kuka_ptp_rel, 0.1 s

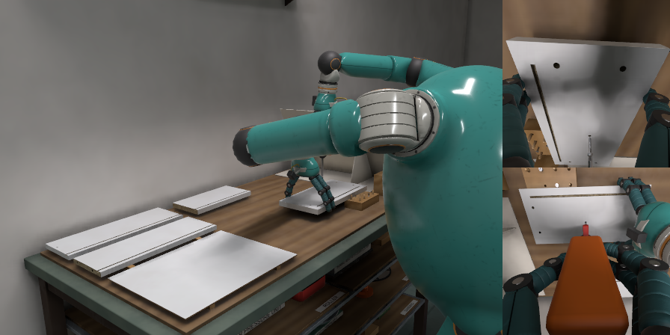R joints 104 59 -68 103 96 -93 -30, 492 -137 222, 10 1 -100, -13 99 0, 35, tips 0 -26 145, 12 26 147, -12 26 146. L joints 88 29 -68 89 -102 81 81, 471 -47 48, 1 -18 -98, 100 10 -1, 126, tips 0 77 144, 12 -78 145, -12 -77 145. Torso joints 451. Base. Camera -387 979 480, 71 -66 -24, -68 -73 -3

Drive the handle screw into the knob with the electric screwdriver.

R: GRIP(20.5)
L: GRIP(122.7)
